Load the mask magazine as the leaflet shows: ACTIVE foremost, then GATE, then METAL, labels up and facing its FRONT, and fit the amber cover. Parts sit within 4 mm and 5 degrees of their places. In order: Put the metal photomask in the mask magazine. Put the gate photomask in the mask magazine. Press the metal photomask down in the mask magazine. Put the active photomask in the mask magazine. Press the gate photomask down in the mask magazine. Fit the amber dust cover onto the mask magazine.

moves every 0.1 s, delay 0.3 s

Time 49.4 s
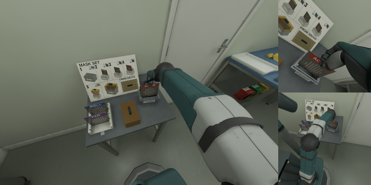C550 R521605358499600508485492598000t515539624i523551625m506552625e542539240 E571550

R502519499
R501520499
R501519499
R501517499
R501512499
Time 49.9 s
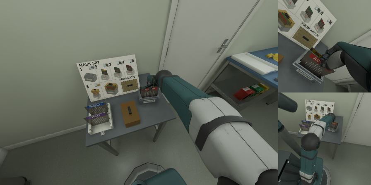C550 R521614358499600509485491598000t515539624i523551625m506552625e542539241 E571550

R501508500
hold
R501502500500500500500
hold
hold
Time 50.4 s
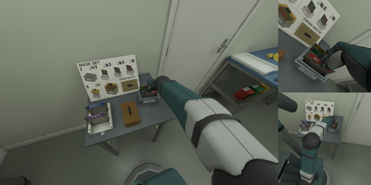C550 R522621358500600509485491598000t515539624i523551625m506552625e542541243 E571550

R500500500t501509497i499495498m500497499
Rt500503499i500498499m500499499
Rt500499500i500501500m500501500
R500500499t500497500i500503500m500503500
Rm500503500
R500499499
R500493500t500501500m500502500
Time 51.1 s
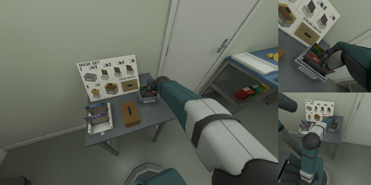C550 R522621358500600509485491598000t515538624i524552625m506552625e542540243 E571550

R500485500t500497500i500507500m500509500
R498476498t500484500i500516500m500521500
R495472495t500473500i501528500m500525500
R483478485498498501500i500524500m500522500
R471488474497496502500
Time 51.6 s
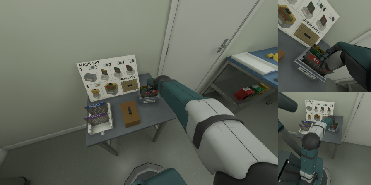C550 R522619357500600509485491598005t515536624i524555625m506556625e542540242 E571550

R464496468497495502500
R463498466496495502500
R462499467496495502500
R461499467496494502500
R462500466496494501500
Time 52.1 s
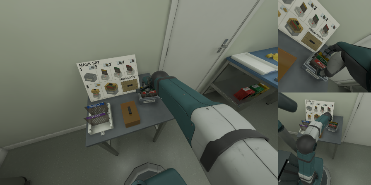C550 R512610348497600506481493598059t515510624i524584625m506584625e541536234 E571550

R464500468496494501500
R470499474497496501500
R478500482497497501500
R487500490
hold
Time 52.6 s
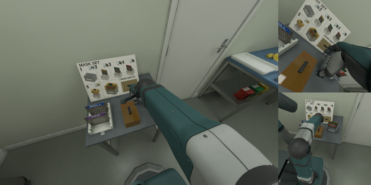C550 R494610331495600500471499596060t515509624i524584625m506584625e539533225 E571550

hold
hold
hold
Rt500498501i499503501m500495499
Rt500491501i497510501m499479490
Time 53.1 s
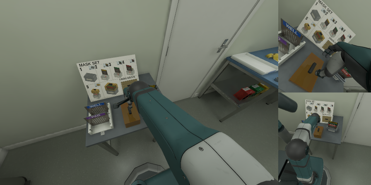C550 R488610326494600497468501595060t515509624i524584625m506584625e538533224 E571550

Rt500484500i494517499m499466472
Rt501482499i494517498m500467457
Rt500487498i494512497m502480464
hold
Rm500498493
Rt500499500m500500494
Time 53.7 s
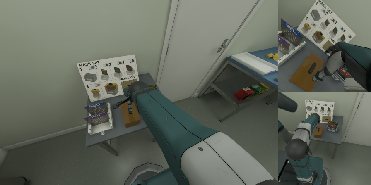C550 R488610326494600497469501595068t515492624i518603625m506547590e538533224 E571550

hold
Rm500500497
hold
hold
hold
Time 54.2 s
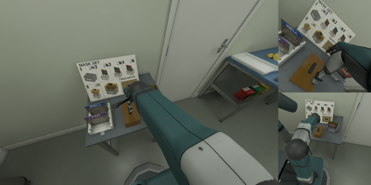C550 R488610326494600497469501595072t515488623i515606623m506544574e538533224 E571550

hold
R500514499t500514501i500482502
R500530499
R499543500t500513501i500484501
R499546500t500508501i500495500
R500538499t500503499i500496500
R500526499t500502498i500497500
R501513499t500500499i500499500
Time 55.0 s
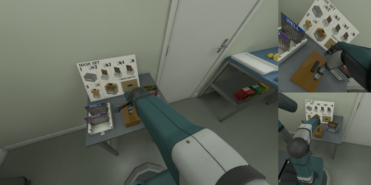C550 R488620326494600497468501595051t515500625i515589625m506544574e537534227 E571550

R500504500t500505500i500491500m500500499
Rt500504500i500499500m500499500
Rt500504500i500495500m500499500
R500500500t500503500i500495500m500500501
Rt500503500i500495500
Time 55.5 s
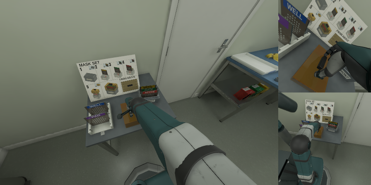C550 R488632326494600497468501595044t515505624i515584625m506544574e535536231 E571550

Rt500504500i500495500
Rt500504500i500501500
Rt500504500i500501500
Rt500504500
Rt500504500
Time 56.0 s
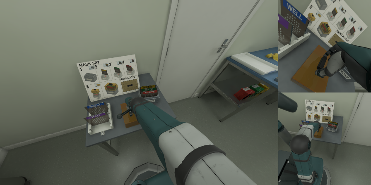C550 R488632326494600497468501595035t515511625i515577625m506543575e535536231 E571550

Rt500505499i500494499m500500499
Rt501512498i501486498m500500497
Rt502522496i503477495
Rt502525495i503474494m500500497
Rt502527494i503474493m500500497
Ri503474493m500500497
Rm500500497
Rm500500497
hold
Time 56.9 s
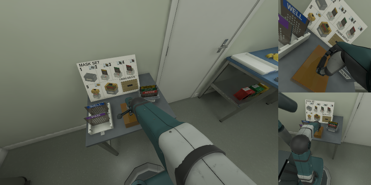C550 R488632326494600497468501595028t515516624i515575625m506544571e535536231 E571550

R500498500m500500497
R500490500
R500479500m500500497
R500464499
R500452500
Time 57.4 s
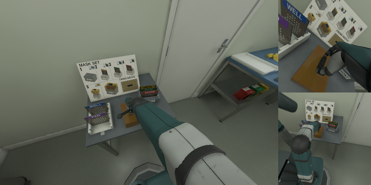C550 R488632326494600497468501595028t515516624i516575625m506544566e535536231 E571550

R500443500m500501499
R499441501
R497444504
R493450510500499500500
R485468526
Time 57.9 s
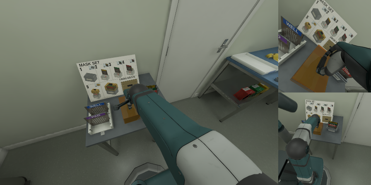C550 R488610326494600497468501595028t515516624i516575625m506544563e538533224 E571550

R477488539500499500500
R476500539500499500500
R482501529
R491499513
hold
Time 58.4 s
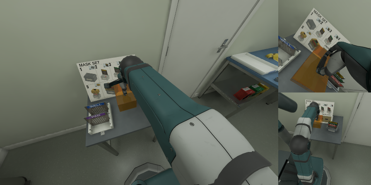C550 R480593339494600496467502594028t515516624i516575625m506545563e533537234 E571550

hold
hold
R500499500
hold
B502500501
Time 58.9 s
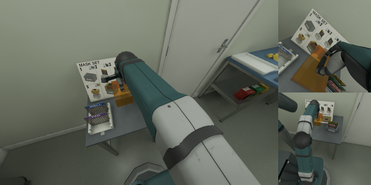C550 R477593343494600497467501594028t515516624i516575625m506545563e531539238 E571550

B509500505
B520500511
B531501518
B541501524
B550501528
B557502531
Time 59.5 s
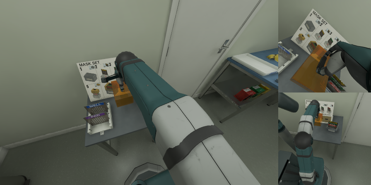C550 R477593343494600497467501594028t515516624i516575625m506545563e532539239 E571550

R501499500 B563502536
B568502538
B571502540
B572503542
B572503541
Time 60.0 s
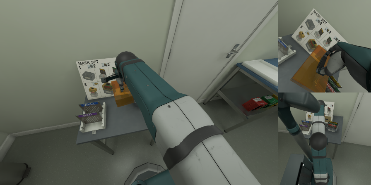C550 R477593343494600497467501594028t515516624i516575625m506545563e531539238 E571550

B569503538
B564502535
B558502532
B551502529
B543501525
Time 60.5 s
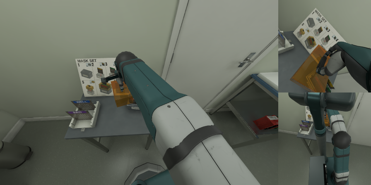C550 R477593343494600497467501594028t515516624i516575625m506545563e530540238 E571550

B534501518
R500499500t503527494 B524501512
B512500507
B505500503
B506500506
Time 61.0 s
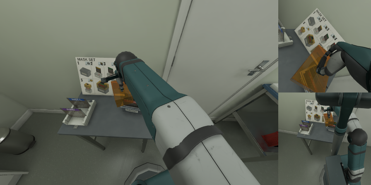C550 R477593343494600497467501594028t515516624i516575625m506545563e531540238 E571550

B513500513
B521501519
B529501525
R500500499 B536501529
B542501534
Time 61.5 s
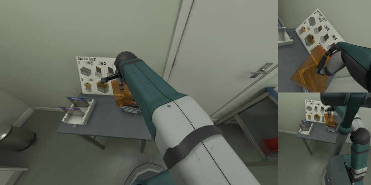C550 R477593343494600497467501594028t516516624i516575625m506545563e531540238 E571550

R500499499 B547502540
B553502546
B558503550
B563503554
B567504558
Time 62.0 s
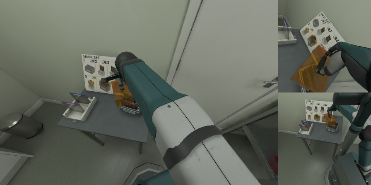C550 R477594343494600497467501594028t516516624i516575625m506545563e531539238 E571550

R499499500500499500500 B570504560
B573504562
R499500500500500500500 B575505563
B576505566
B577505565
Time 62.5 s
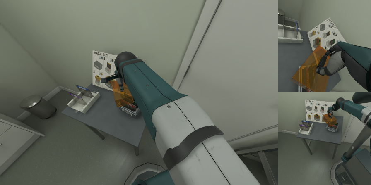C550 R477593343494600497466501594028t516516624i516575625m506545563e531540238 E571550

R500499500 B577505564
B575505564
R499499499 B574505564
B572505561
B569504558
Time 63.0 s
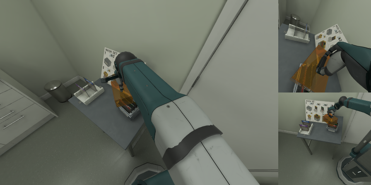C550 R477594343494600497466501594028t516516624i516575625m506545563e533540240 E571550

B566504555
B562503552
B557503548
B552503543
R500499500 B546502538
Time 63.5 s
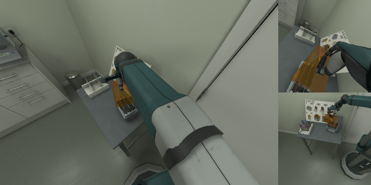C550 R477594343494600497466501594028t516516624i516575625m506545563e530539238 E571550

B540502531
B533501526
B526501520
B519501514
R501499500 B512501509
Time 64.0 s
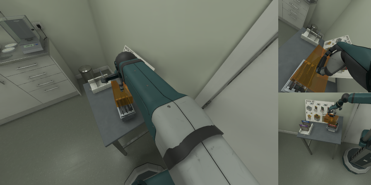C550 R477593343494600497466501594028t516516624i516575625m506545563e530540238 E571550

hold
hold
hold
hold
hold
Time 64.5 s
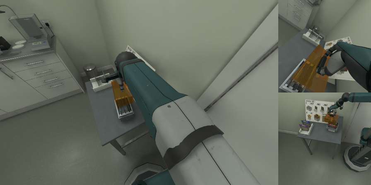C550 R477593343494600497466501594028t516516624i516575625m506545563e530539238 E571550

hold
hold
hold
hold
R499502486500498499500 B500500500
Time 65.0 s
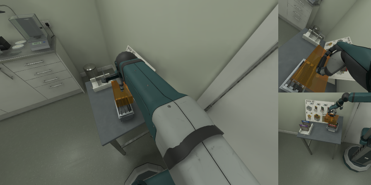C550 R477593343494600497466501594028t516516624i516575625m506545563e531539238 E571550

R498506475499497499500
R499518477499497499500
R500531489
R500536498
R500529499
